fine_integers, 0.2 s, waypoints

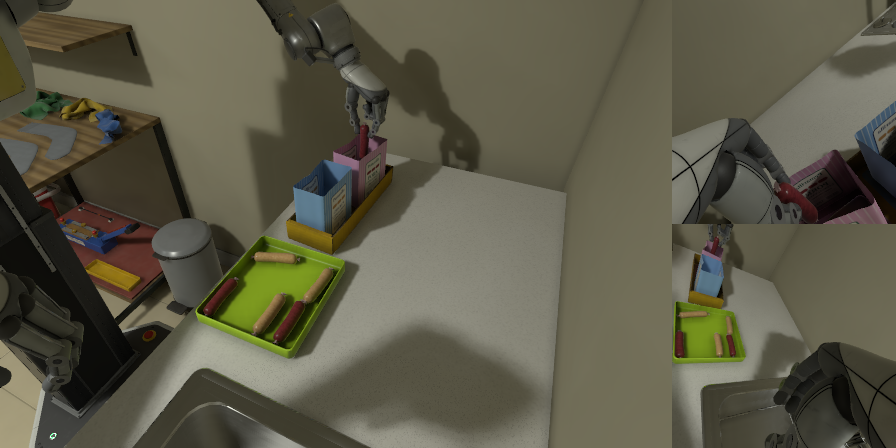R 579 -238 271, 0 0 -100, 70 71 0, 31, tips 15 27 134, 25 74 136, 6 74 135, -11 75 132. L 620 507 171, -1 -3 -100, -99 17 0, 8, tips 16 -33 134, 17 -68 135, 6 -47 77, -11 -44 68. Base. Camera 929 -298 607, -33 69 -64, 91 42 -1
57927,-23825,27147,11926,29024,-51,3079,1473,2725,13408,2462,7436,13565,643,7413,13504,-1137,7476,13151,61953,50696,17123,20135,-23801,256,850,1570,-3325,13421,1663,-6848,13507,648,-4740,7700,-1107,-4378,6841,0,0,0

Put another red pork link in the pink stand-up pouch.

57937,-23815,27137,11926,29025,-60,3084,1452,2759,13408,2460,7443,13563,641,7370,13502,-1135,7433,13148,61897,50739,13763,20182,-23760,271,644,1566,-3502,13325,1654,-6743,13470,638,-4727,7676,-1108,-4377,6883,0,11,3
